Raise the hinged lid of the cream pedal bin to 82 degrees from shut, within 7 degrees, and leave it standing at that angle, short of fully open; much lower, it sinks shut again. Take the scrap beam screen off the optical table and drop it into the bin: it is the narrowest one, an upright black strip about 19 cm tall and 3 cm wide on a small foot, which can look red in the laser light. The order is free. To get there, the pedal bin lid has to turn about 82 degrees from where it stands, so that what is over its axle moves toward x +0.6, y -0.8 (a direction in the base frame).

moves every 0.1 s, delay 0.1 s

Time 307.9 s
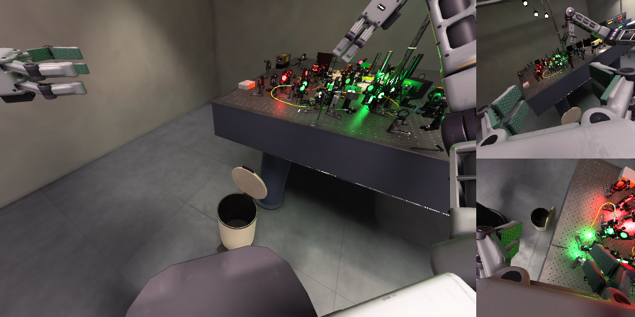C540 R583523397460590520547501588112e618539313 L423523342586508551551507414112e369598252

R516498502500500498500e500491497
hold
hold
R498499498
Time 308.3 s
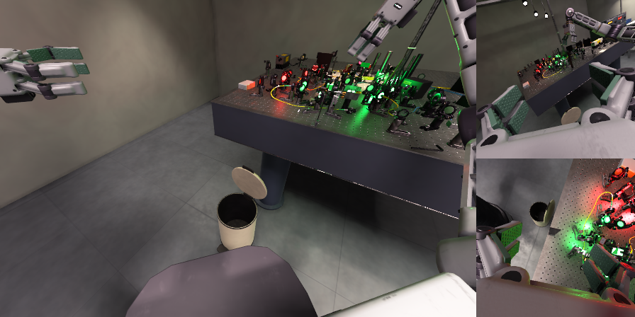C540 R589523399462591519547501589112e619537312 L423523342586508551551507414112e369598252

hold
R500499498501500500460
R497507500502500503460
R493517501503500506460
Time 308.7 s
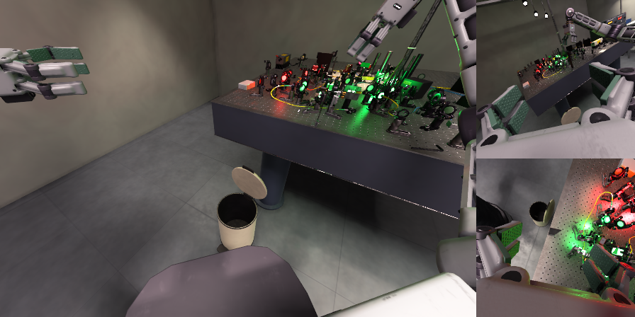C540 R589524398462590520547500588102e620539311 L423523342586508551551507414112e369598252

R490525502505501508469
R488528502506501509500
R489526502504500508500
R490520503502500505500
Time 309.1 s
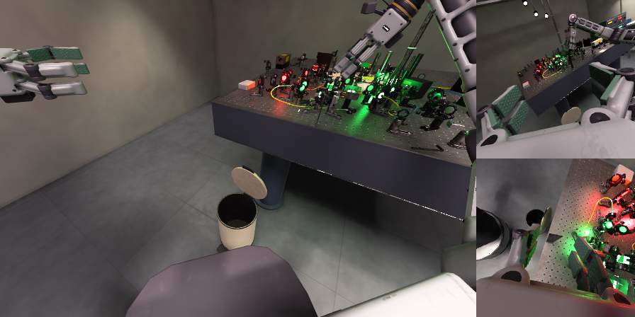C540 R584535400452584526548499588063e628549305 L423523342586508551551507414112e369598252

R489517503
R489516503
R490515503
R492512503
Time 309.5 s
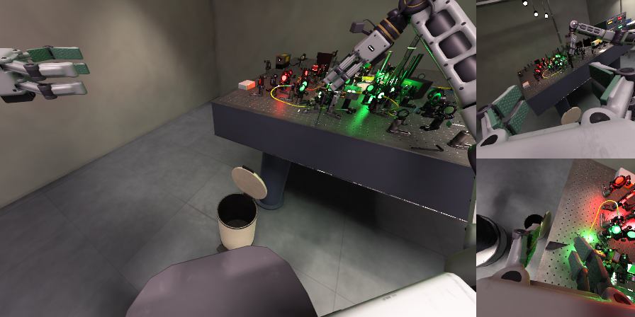C540 R580543402450582527548500588063e629552304 L423523342586508551551507414112e369598252

R495507502
R498501500
hold
R499498498501500500460
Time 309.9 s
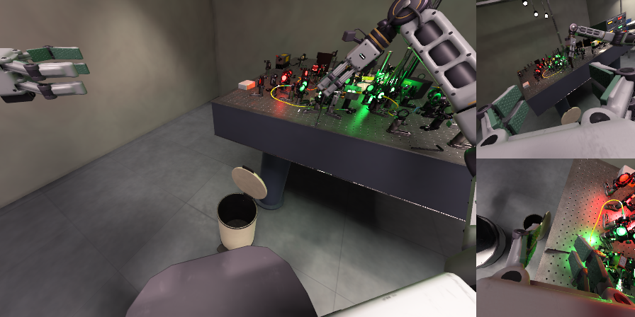C540 R578547403450582527548500588063e629552304 L423523342586508551551507414112e369598252

R499498499501500500460
R500498499500500500460
R500498499500500500460
hold
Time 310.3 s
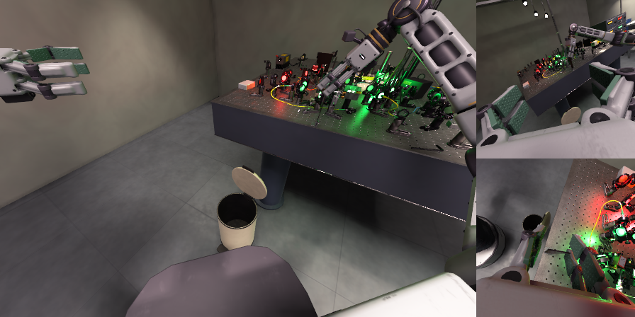C540 R578547403450582527548500588029e630552304 L423523342586508551551507414112e369598252

hold
hold
hold
hold
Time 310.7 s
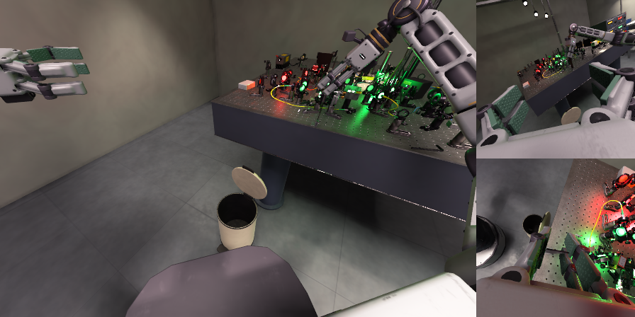C540 R578547403450582528548500588028e630552304 L423523342586508551551507414112e369598252

R499487498
R499473498
R499459499
R499452499
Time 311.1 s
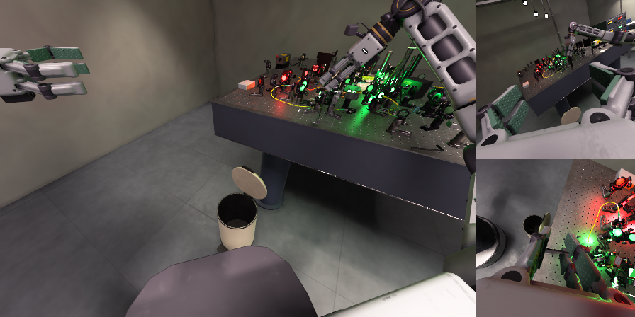C540 R578539403450582527547500588027e626549307 L423523342586508551551507414112e369598252

R499449499
R499450498
R499458498
R499469499
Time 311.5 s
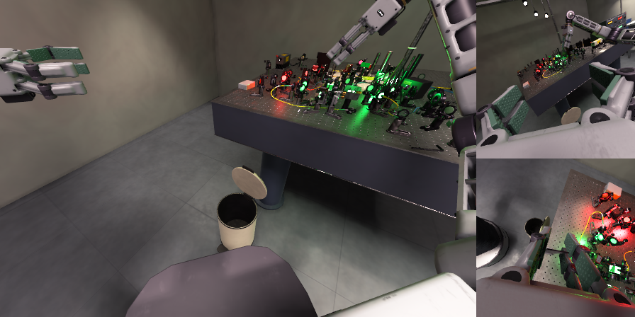C541 R578519403450582527547500588027e617538314 L423523342586508551551507414112e369598252

R499482499
hold
hold
hold
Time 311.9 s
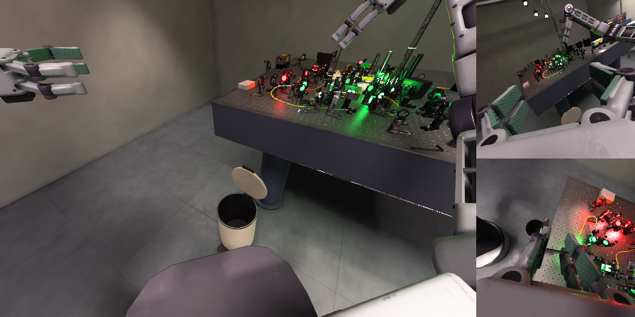C540 R578513403450582527547500588027e615535315 L423523342586508551551507414112e370598252

hold
hold
R499498498
R499498497
hold
